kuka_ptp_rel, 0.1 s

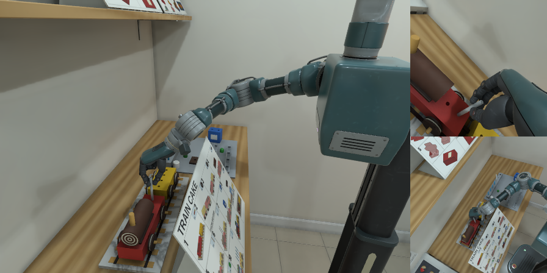R joints 69 21 -90 97 32 -60 63, 560 108 139, 9 5 -99, 89 44 10, 0, tips 15 39 124, 24 57 126, 6 51 125, -10 41 61, -21 40 56. Torso joints 794. Base. Camera 191 674 615, 29 -86 -43, -94 -33 3

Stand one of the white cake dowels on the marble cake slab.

GRIP(4.7)
SET_thumb({thumb_x -0.1, thumb_y -1.7, thumb_z 0.1})
SET_index({index_x 0.1, index_y 1.8, index_z 0.0})
